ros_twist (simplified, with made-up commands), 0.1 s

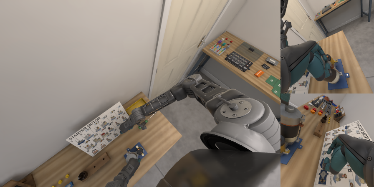R 340 -60 172, 0 0 -100, 34 94 0, 5, tips 17 32 107, 18 62 108, 6 43 74, -10 40 66. L 146 64 197, -7 -1 -100, -9 100 0, 5, tips 18 -33 105, 18 -62 108, 7 -44 70, -10 -41 62. Base. Camera 200 -46 1027, 28 -32 -90, -75 -66 0

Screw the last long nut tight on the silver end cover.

right_twist: {linear: {x: 0.000, y: 0.000, z: 0.000}, angular: {x: 0.00, y: 0.00, z: 0.00}}
right_gripper: {position: 0.005}
right_thumb: {thumb_x: 0.000, thumb_y: 0.000, thumb_z: 0.000}
right_index: {index_x: 0.000, index_y: 0.000, index_z: 0.000}
right_middle: {middle_x: 0.000, middle_y: 0.000, middle_z: 0.000}
right_ring: {ring_x: 0.000, ring_y: 0.000, ring_z: 0.000}
left_twist: {linear: {x: 0.000, y: 0.000, z: 0.000}, angular: {x: 0.00, y: 0.00, z: 0.00}}
left_gripper: {position: 0.000}
left_thumb: {thumb_x: 0.000, thumb_y: -0.040, thumb_z: -0.008}
left_index: {index_x: 0.000, index_y: 0.040, index_z: -0.018}
left_middle: {middle_x: 0.000, middle_y: 0.000, middle_z: 0.000}
left_ring: {ring_x: 0.000, ring_y: 0.000, ring_z: 0.000}
cmd_vel: {linear: {x: 0.000, y: 0.000}, angular: {z: 0.00}}
